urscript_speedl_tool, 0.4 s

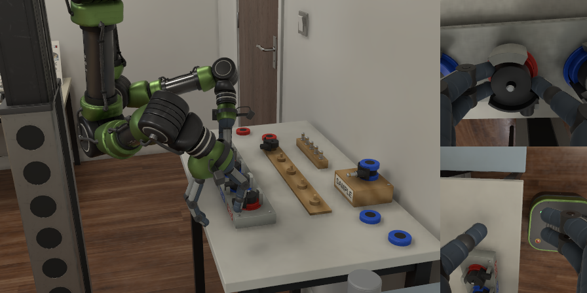R -15 508 879, 12 99 4, -94 13 -30, 56, tips 0 -37 145, 12 36 147, -12 36 147. L 1 604 1414, -3 100 3, 5 3 -100, 36, tips 0 26 145, 12 -27 147, -12 -27 146. Base. Camera 1510, -1 39 92, 100 3 0

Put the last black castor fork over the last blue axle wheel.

speedl(in_tool([-0.166, -0.206, 0.002, -0.02, -0.03, -0.14]), a=5) # right
rq_move(144) # right
set_thumb([0.000, -0.006, 0.001]) # right
set_index([0.000, 0.003, 0.003]) # right
set_middle([0.000, 0.003, 0.003]) # right
speedl(in_tool([0.016, -0.078, -0.077, -0.04, 0.03, -0.41]), a=5) # left
rq_move(131) # left
set_thumb([0.000, 0.033, 0.001]) # left
set_index([0.000, -0.027, 0.000]) # left
set_middle([0.000, -0.027, 0.000]) # left
set_base([0.000, 0.000, 0.000])
